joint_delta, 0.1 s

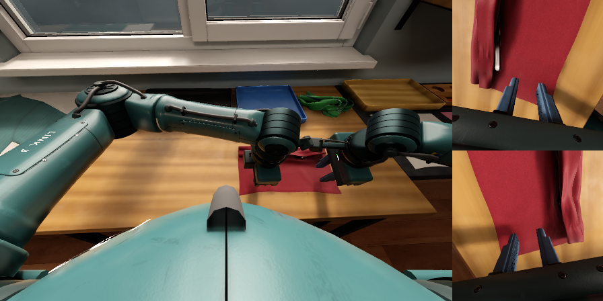R joints 80 76 -92 138 -112 78 -26, 346 -266 35, 24 0 -97, 97 3 24, 30. L joints 80 0 -91 106 68 -95 16, 343 -83 37, 23 0 -97, -97 -3 -23, 30. Torso joints 311. Base. Head 0 52. Camera 105 0 432, 62 0 -78, 0 -100 0

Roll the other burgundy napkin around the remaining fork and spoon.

R509490507484556526484500 L494502518491536496486500 B500500500 E500500
